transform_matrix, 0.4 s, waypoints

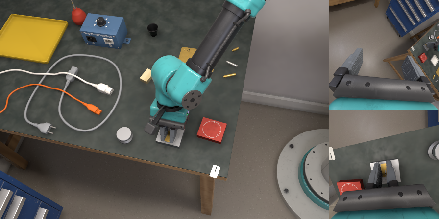R 747 -56 35, 21 38 -90, 87 -49 0, 14. L 407 326 223, 78 7 -62, 26 -94 22, 94. Camera 757 329 857, -2 -49 -87, -97 22 -11
right matrix: 0.441 0.872 0.212 0.747 0.787 -0.489 0.377 -0.056 0.432 0.001 -0.902 0.035; gripper: 0.014
left matrix: 0.569 0.265 0.779 0.407 0.336 -0.939 0.073 0.326 0.750 0.220 -0.623 0.223; gripper: 0.094

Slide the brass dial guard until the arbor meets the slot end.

right matrix: 0.442 0.872 0.209 0.742 0.788 -0.489 0.375 -0.065 0.429 -0.001 -0.903 0.033
